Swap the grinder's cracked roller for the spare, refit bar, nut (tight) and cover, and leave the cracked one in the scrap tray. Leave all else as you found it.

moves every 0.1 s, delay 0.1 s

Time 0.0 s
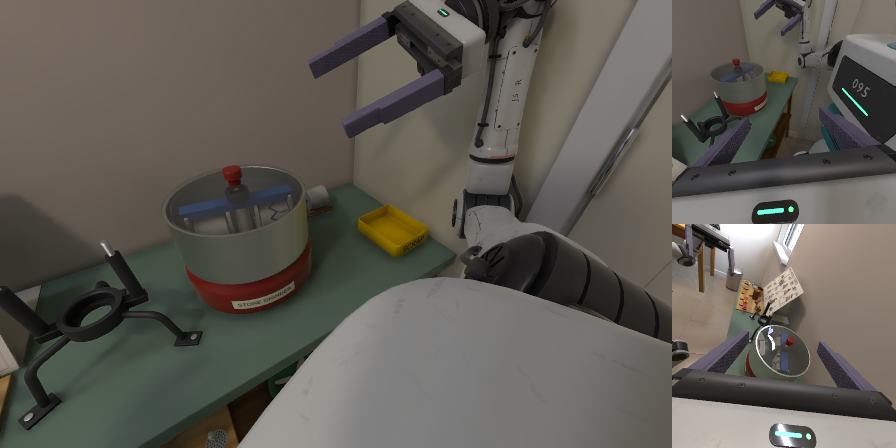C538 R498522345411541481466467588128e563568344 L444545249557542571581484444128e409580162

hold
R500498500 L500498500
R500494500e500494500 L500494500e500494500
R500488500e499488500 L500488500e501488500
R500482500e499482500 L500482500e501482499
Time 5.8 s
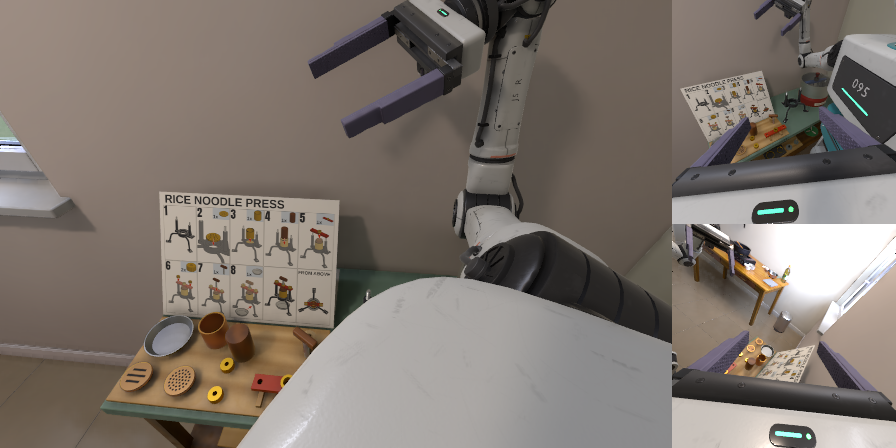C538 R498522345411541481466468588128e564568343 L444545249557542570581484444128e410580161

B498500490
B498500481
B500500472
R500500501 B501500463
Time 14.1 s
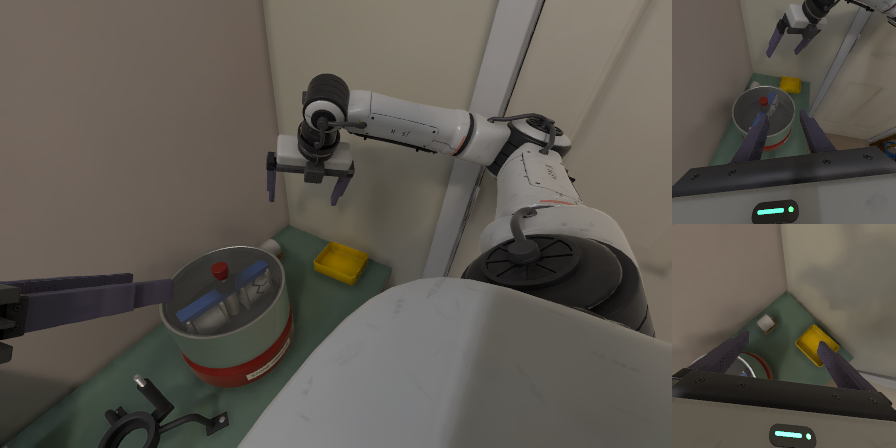C538 R482584382477587544597517517128e571541346 L447564304532565569595482473056e408569202

L499514539491486510500
L499514539492487509500
L499513537493488508500
L500510529495492506500
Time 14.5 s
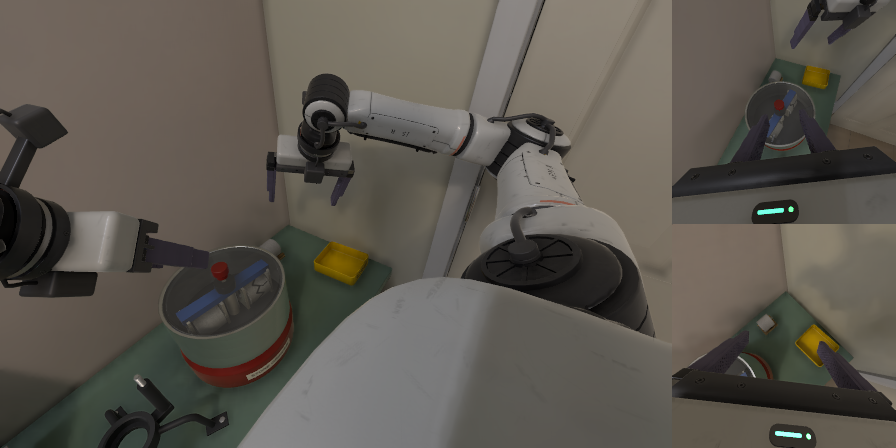C538 R482584382477587544597517516128e571541346 L446571321509577564600494494056e415558219

L500506520498495504500
L499503511
hold
L500500500500500500500
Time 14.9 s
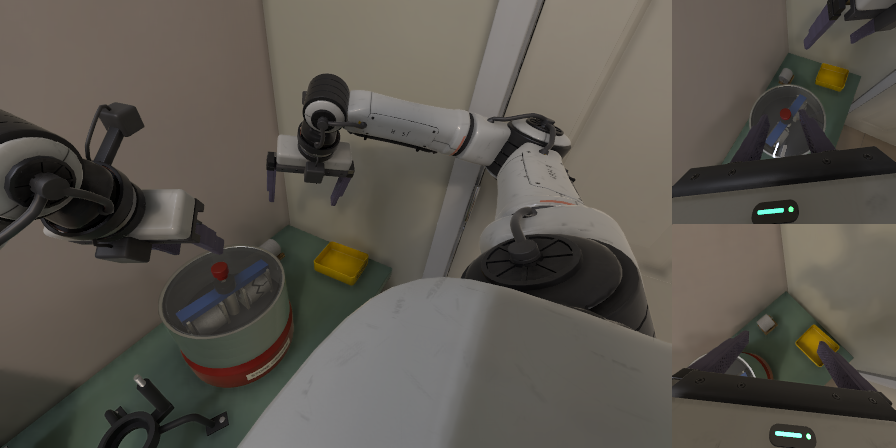C538 R482584382477587544597517517128e571541346 L446574330498580560600500503056e421552227

hold
L500501500
L500508502
L500517505e504512501
L500526508
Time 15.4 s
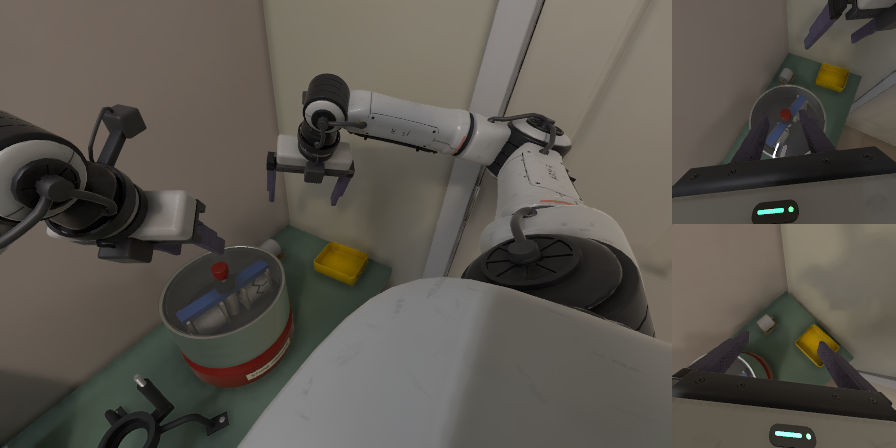C538 R482584382477587544597517517128e571541346 L446575331498580560600500503056e421553228

L500533509
L500532510
L500527510500500500500
L501521509
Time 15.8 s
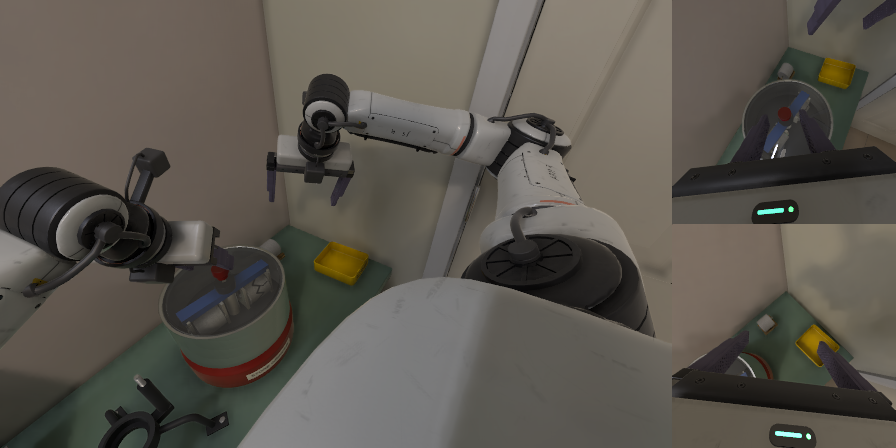C538 R482584382477587544597517517128e571541346 L446588335498580560600500503056e423560228

L500517509
L500514509
L500511508
L500506504
